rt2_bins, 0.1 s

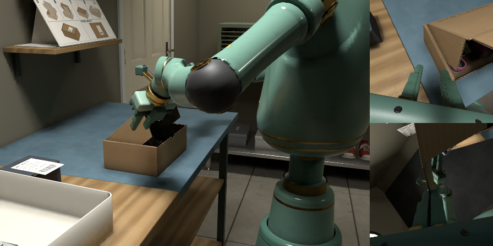R 414 -119 236, 9 100 -3, -60 3 -80, 2. L 447 175 176, 55 -35 -76, -61 -79 -8, 30. Base. Camera 26 1142 487, 28 -92 -28, -96 -29 1

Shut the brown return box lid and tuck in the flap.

0 126 128 123 127 104 128 254 141 126 131 133 132 107 186 128 128 128
